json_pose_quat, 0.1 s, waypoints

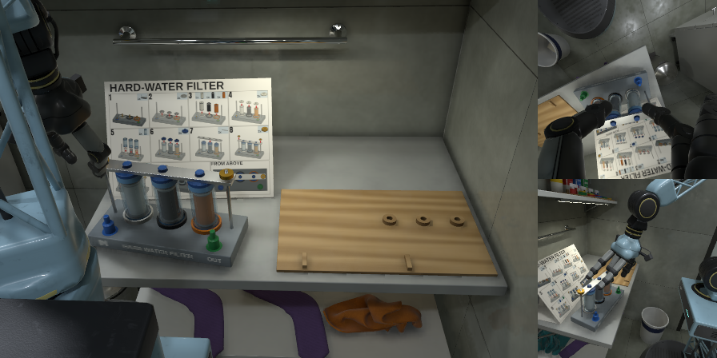R 493 162 282, 22 -4 -98, 46 89 7, 49, tips 0 -37 176, 30 123 159, 0 35 178, -30 125 156. Base. Camera -258 -244 780, 81 7 -58, 6 -100 -3
{"arm": {"position": [0.493, 0.162, 0.282], "rotation": [0.110, 0.239, 0.965, 0.009], "gripper": 0.049, "thumb": [0.000, -0.037, 0.176], "index": [0.030, 0.123, 0.159], "middle": [0.000, 0.035, 0.178], "ring": [-0.030, 0.125, 0.156]}, "base": [0.000, 0.000, 0.000]}

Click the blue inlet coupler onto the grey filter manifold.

{"done": true}
